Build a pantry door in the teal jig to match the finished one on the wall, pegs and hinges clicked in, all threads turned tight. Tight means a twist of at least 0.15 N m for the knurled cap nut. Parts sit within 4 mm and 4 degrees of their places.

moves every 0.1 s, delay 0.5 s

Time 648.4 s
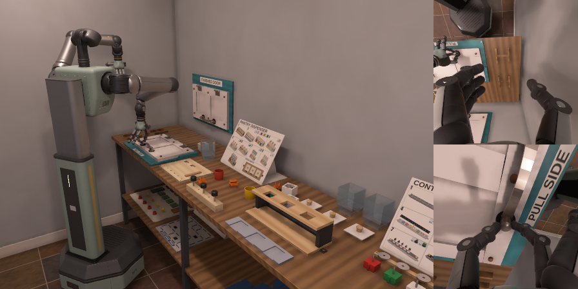C519 R370683816500600500440500420015t500482645i523601630m500516647r477602629e428580785 L320585887500600500456500590076t500548645i523454647m500454646r477454647e260509838

R499499499500524500500i500493504r500493504
R499499499500524500500i500493504r500493504
R499498499501523500500i500493504r500493504
R499499499501518500500i500493504r500493504
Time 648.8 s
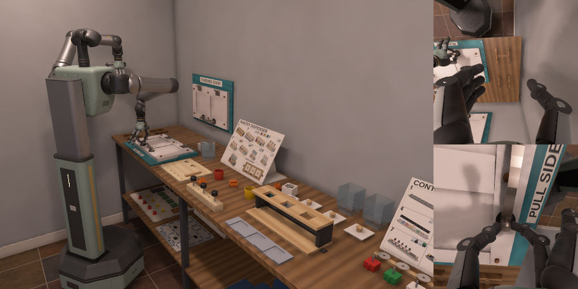C519 R370683816500600500426500432014t500484644i523594636m500515646r477595635e429581785 L320585887500600500456500590076t500548645i523454647m500454646r477454647e260509838

R499499499500509500500i500494503r500493503
hold
hold
Rt500524488m500463478
